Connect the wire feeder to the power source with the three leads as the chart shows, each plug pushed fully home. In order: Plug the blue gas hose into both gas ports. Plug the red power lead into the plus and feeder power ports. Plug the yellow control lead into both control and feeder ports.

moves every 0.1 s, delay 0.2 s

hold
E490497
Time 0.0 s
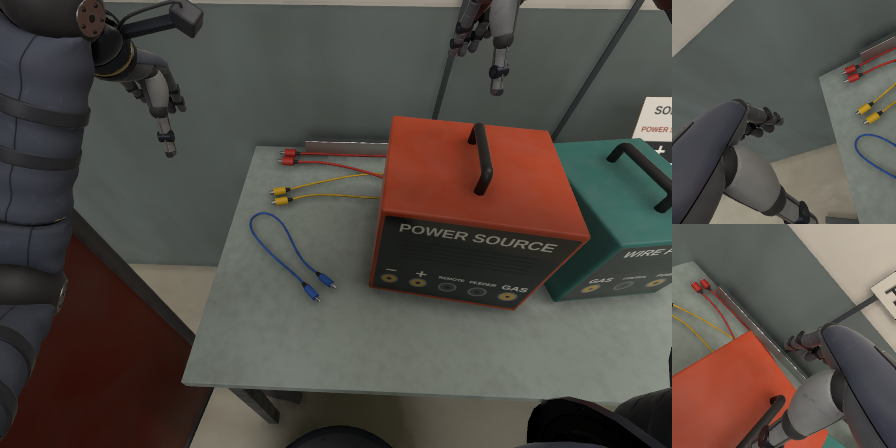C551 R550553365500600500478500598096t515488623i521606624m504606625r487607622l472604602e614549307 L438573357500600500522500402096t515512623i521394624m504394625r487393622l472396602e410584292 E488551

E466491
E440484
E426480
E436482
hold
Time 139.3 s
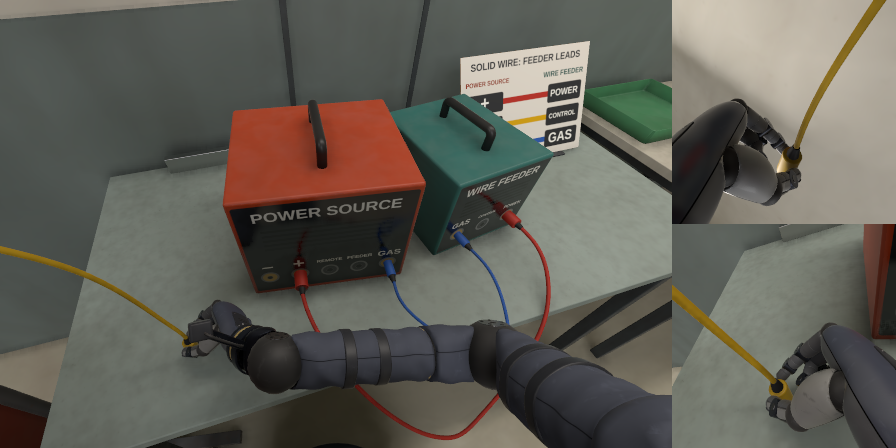C549 R439638304422560485488510599008t515529624i516561625m507543573r490540565l479540558e559619292 L435449306435447554441490420006t516467624i515437625m507455563r490457556l478459551e385506261 E494549

R500504500t502524491i504478491m500500497r500500497l501501498 L500508500
R500508500i504477491m500500497l501501498 L500515500
R500508500m500500497r500500497l500500498 L500515500
R500506500m500500497l500500498e501499501 L500511500
Rt503523492m500500497r500501497l500500498
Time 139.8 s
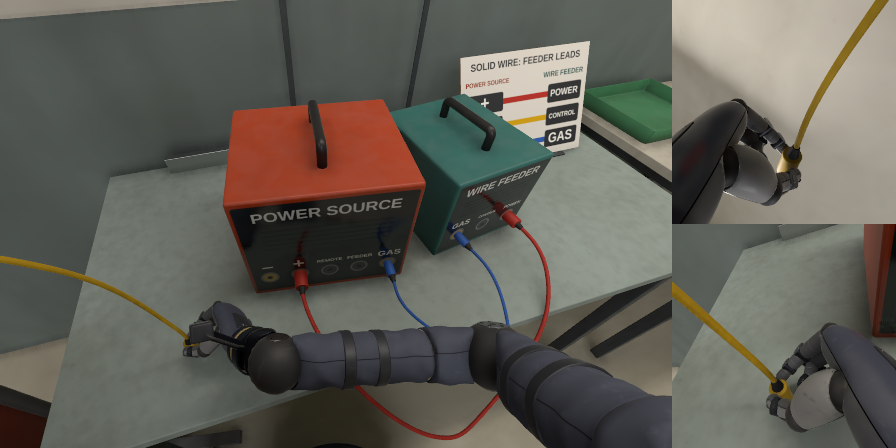C549 R439640304422561485488510599007t515531624i515561625m507544568r490540561l479540555e559620291 L435453306435447554441490420006t516467624i515437625m507455563r490457556l478459551e384508261 E494549

hold
Rm500501497r500501498l500501498
L500500500
hold
Rt502517495i503483494r500501499
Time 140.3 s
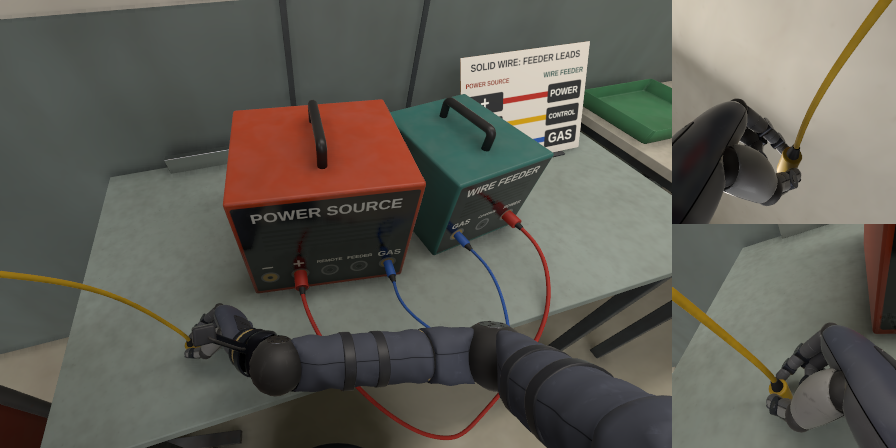C549 R439641304422560485488510599007t515531624i516561625m507544564r490541557l479541552e559619292 L435455306435447554441490420006t516467624i515437625m507455563r490457556l478459551e383509261 E494549

Rt501505499i501495499r500501500
Rt500499500i500501500m500500501r500500501
Rt500498500i499502500r500499501l500500501
Rt500497500i500503500
Rt500496500i500505500
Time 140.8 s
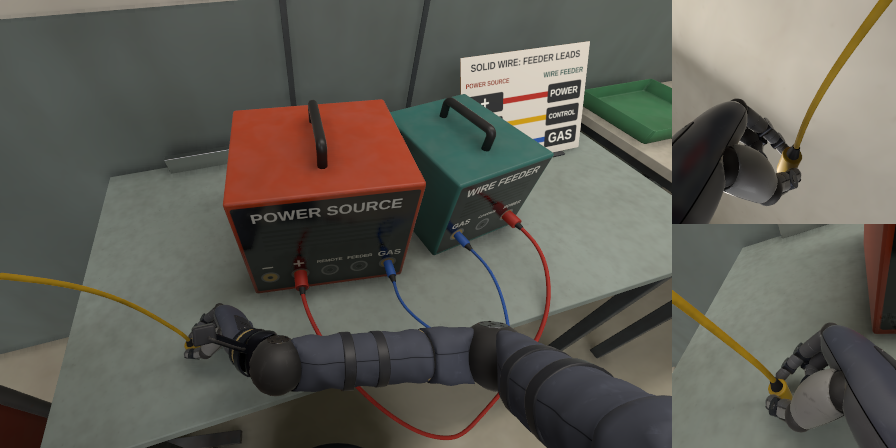C549 R439641304422560485488510599010t516529624i516563626m507545563r491542557l478541551e559619292 L435455306435447554441490420006t516467624i515437625m507455563r490457556l478459551e383509261 E494549

Rt500494500i500507500m500500502r500499503l500499501
Rt499496500m500499507r500499506l501497503
Ri499503500m499498508l501498506
Rm499499507r500499503
R500501500m500500502r500500502
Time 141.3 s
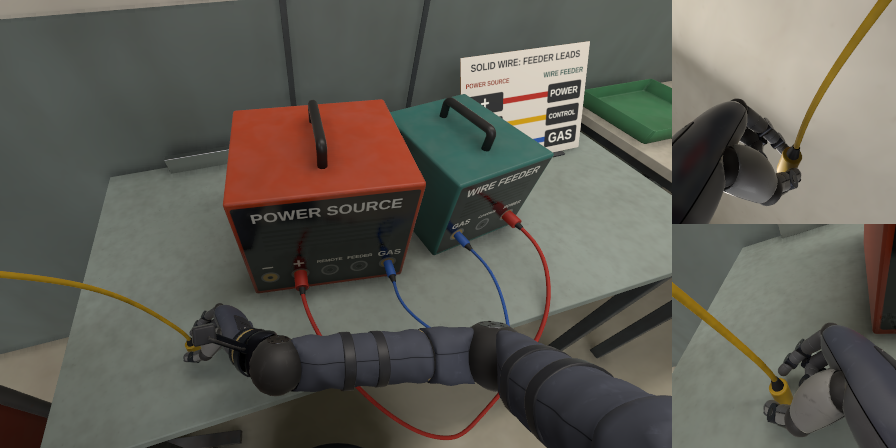C549 R439641304422560485488510599019t515523624i516570626m507544569r491540562l479539554e559619292 L435455306435447554441490420006t516467624i515437625m507455563r490457556l478459551e383509261 E494549

R500503499501500499500m500501502l500500502
R500505498503500499500r499500502
R500506498504500499500r499500502
R500506498503500499500r500501501
hold
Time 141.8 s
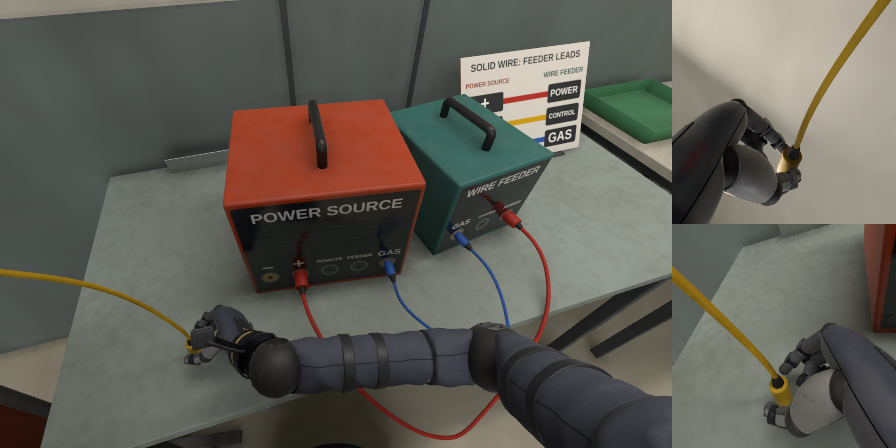C549 R439643303423562486488508599020t515522624i515571626m506543574r490539565l479539559e559620290 L435455306435447554441490420006t516467624i515437625m507455563r490457556l478459551e383509261 E494549

hold
Rt500501500i500498500
Rt500505500i500494500
Ri500494500
Rt500504500i500493500 Lt501479492
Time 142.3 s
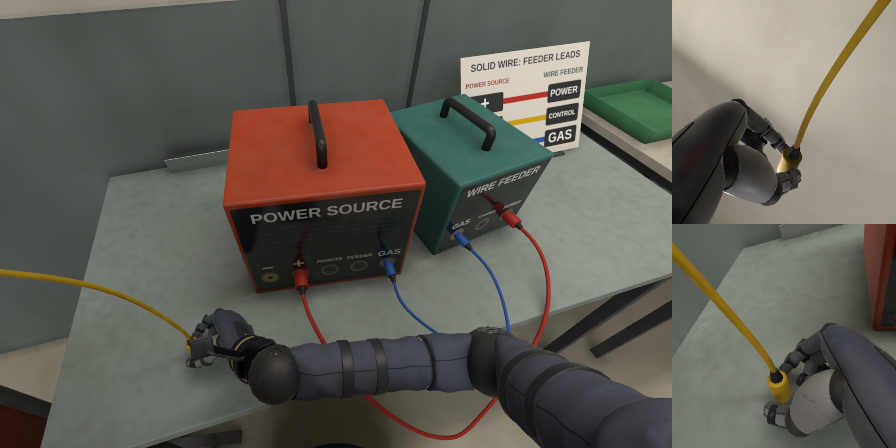C549 R439644303423562487488506599017t515524624i515569626m506544574r490540566l479539559e559621290 L435455306435447554441490420006t516467624i515437625m507455563r490457556l478459551e383509261 E494549

Rt500504500i500493500
Rt500504500i501493500
Rt501500500i500496499
Rt501509497i502489496m500500499r500500499l500500499
Rt502519494i503482493m500500497r500500497l501500498
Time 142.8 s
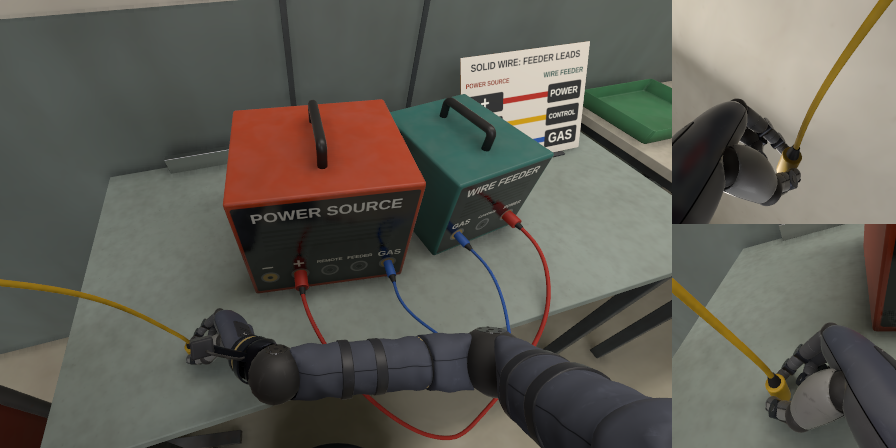C549 R439644303423562487488506599010t515527625i515561626m506544574r490540566l479539559e559621290 L435455306435447554441490420006t515467624i515437625m507455563r490457556l478459551e383509261 E494549

Rt502526491i504478490l501500497
Rm500500497r500500497
Ri504478491m500500497r500500497l501500497
Rm500500497
R500497500m500500497r499500497l500500498 L500497500
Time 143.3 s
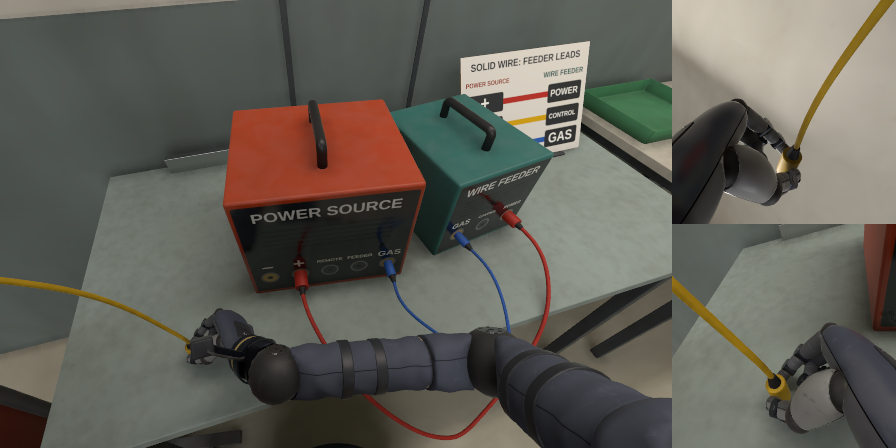C549 R439644303423563487488506599008t515529624i516559625m506544570r491540562l479539556e559621290 L435455306435447554441490420006t515467624i515437625m507455563r490457556l478459551e383509261 E494549

R500492500m500500497l500500498 L500492500
R500487500t503524492i504477490m500500497r500501497l500501498 L501487499
R500484500 L501484499
R500487500m500500497r500501498l500501499 L501487500
R500494500 L500494500
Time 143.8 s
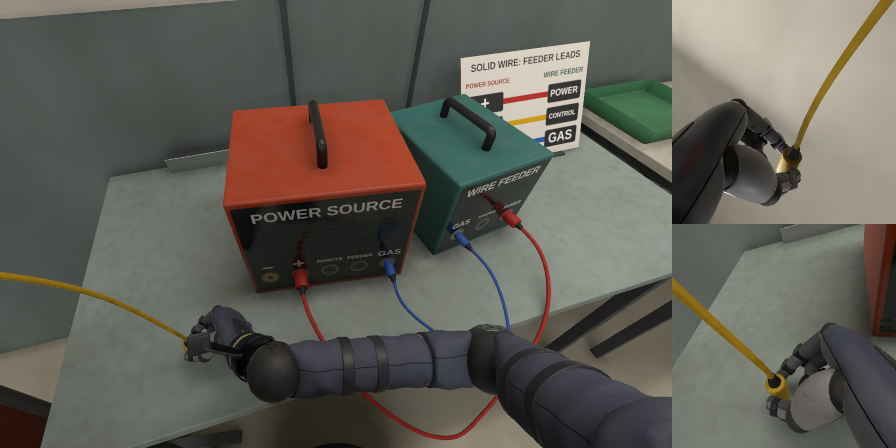C549 R439639303423563487489506599007t515530624i519560626m506544565r490541558l479540552e558620291 L435450306435447554441490420006t515467624i515437625m507455563r490457556l478459551e385507262 E494549

hold
R500500500t505523492i500476490m500501499r500501499l500501499
hold
hold
Rt506523492i498476489r499501499l500501500
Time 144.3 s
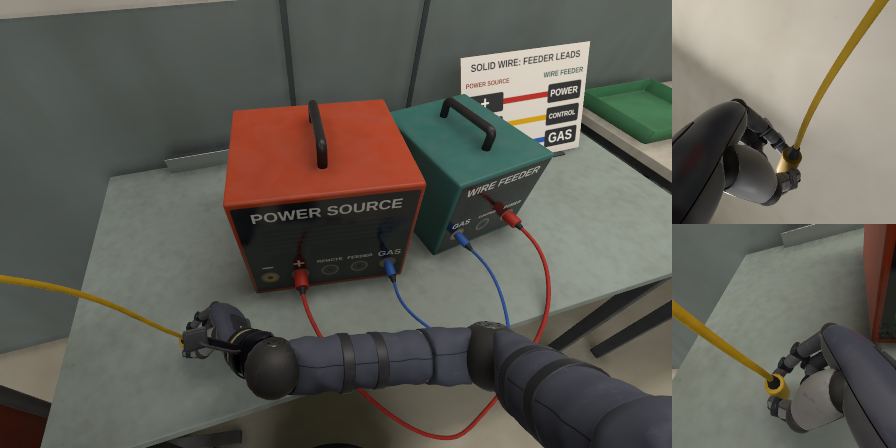C549 R439638303423563487489506599007t514530624i522559626m506545563r490542556l478541551e558619292 L435449306435447554441490420006t515467624i515437625m507455563r490457556l478459551e385506262 E494549

hold
Rt508524492
Ri503478490r500501500
hold
Rt500524491i504478491
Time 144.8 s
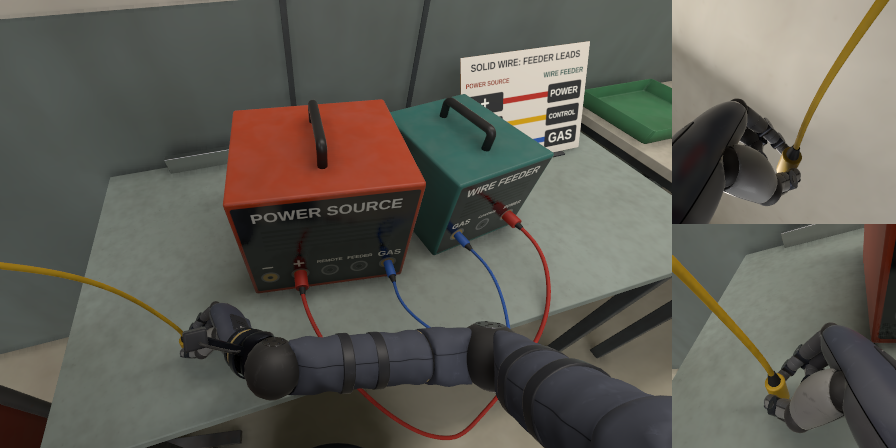C549 R439638303423563487488506599008t520529624i516559625m506545563r490543556l478542551e558619292 L435449306435447554441490420006t515467624i515437625m507455563r490457556l478459551e385506262 E494549

hold
hold
hold
Rt498523492i504476490
hold
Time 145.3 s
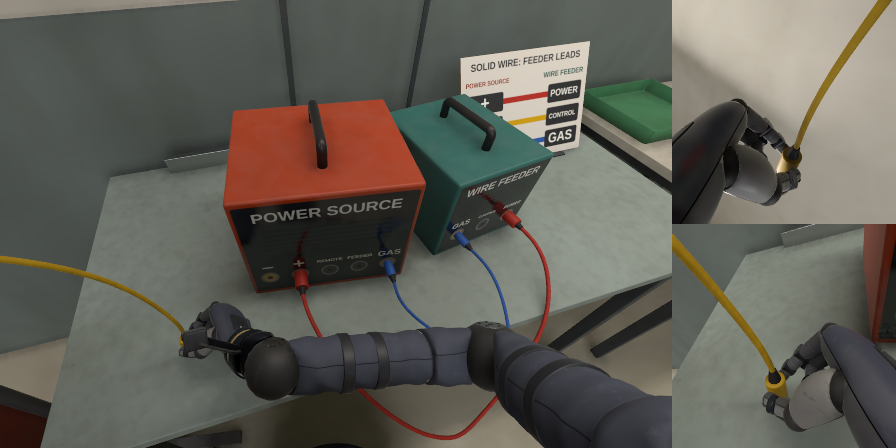C549 R439638303423563487488506599007t520530624i516560626m506545563r490543556l478542551e558619292 L435449306435447554441490420006t515467624i515437625m507455563r490457556l478459551e385506262 E494549

hold
Rt504522492i497475488
hold
Rt510521492
Rt509520494i503480492
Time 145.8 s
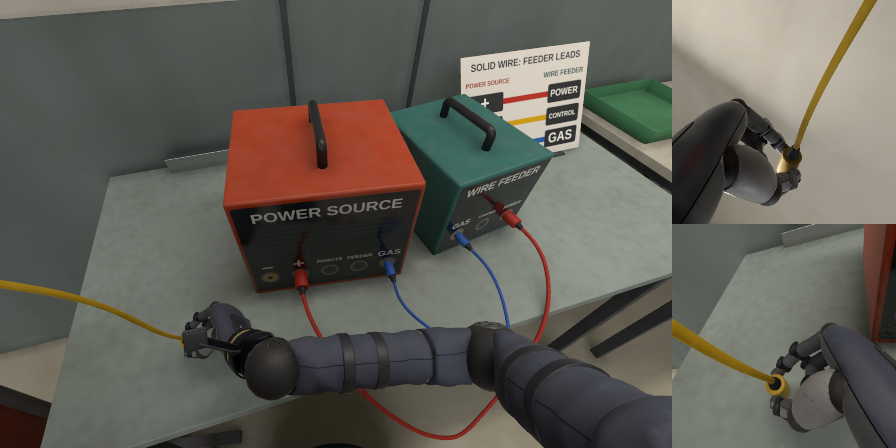C549 R439638303423562487488506599007t513530624i517560626m506545563r490543556l478542551e558619292 L435449306435447554441490420006t515467624i515437625m507455563r490457556l478459551e385506262 E494549

Rt504521493i503481493
Ri503481492
Rt499522493i502479492
hold
Rt499523492i504479491
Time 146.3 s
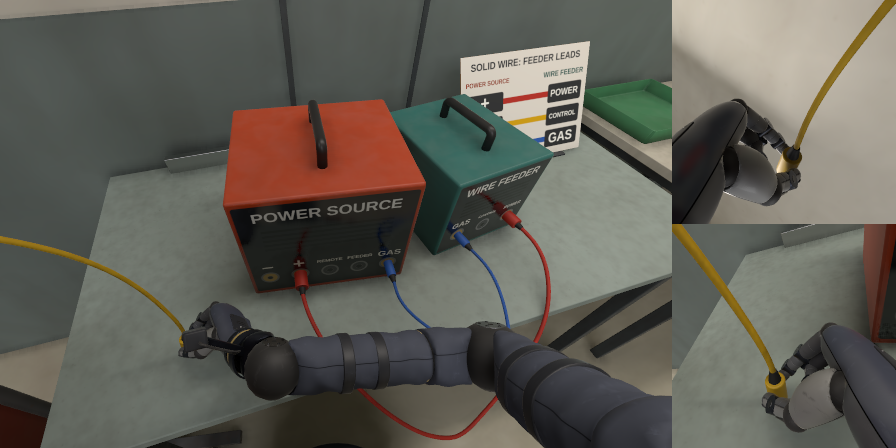C549 R439638303423563487489506599008t520529624i515560625m506545563r490543556l478542551e558619292 L435449306435447554441490420006t515467624i515437625m507455563r490457556l478459551e385506262 E494549

Ri504477490
hold
Ri502476490
Rt502523492i498475489
hold
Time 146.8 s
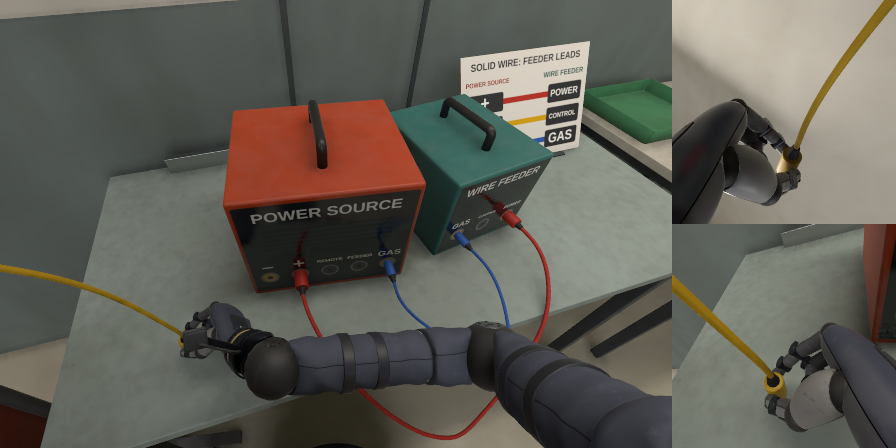C549 R439638303423563487488506599007t515530624i522560626m506545563r490543556l478542551e558619292 L435449306435447554441490420006t515467624i515437625m507455563r490457556l478459551e385506262 E494549

Rt505523492i503476490
hold
hold
hold
hold
